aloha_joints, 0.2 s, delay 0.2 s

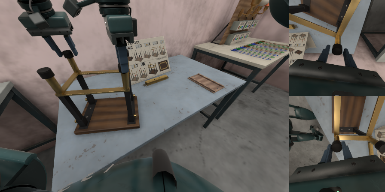R joints 129 -8 -95 66 130 -96 -45, 384 114 310, 0 0 -100, 87 49 0, 30. L joints 124 61 -93 93 95 -108 -124, 466 366 312, 25 11 -96, -41 91 0, 43. Torso joints 225. Base. Head 8 42. Camera 112 11 440, 74 10 -67, 14 -99 0
[2.170, 1.057, -1.615, 1.632, 1.663, -1.878, -2.170, 0.39, 2.255, -0.137, -1.664, 1.146, 2.264, -1.684, -0.787, 0.27, 0.225, 0.000, 0.000, 0.000, 0.138, 0.732]

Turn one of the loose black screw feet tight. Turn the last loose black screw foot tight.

[2.231, 0.931, -1.785, 1.357, 1.887, -1.965, -2.281, 0.39, 2.362, -0.150, -1.821, 1.157, 2.426, -1.599, 0.110, 0.22, 0.226, 0.000, 0.000, 0.000, 0.138, 0.732]
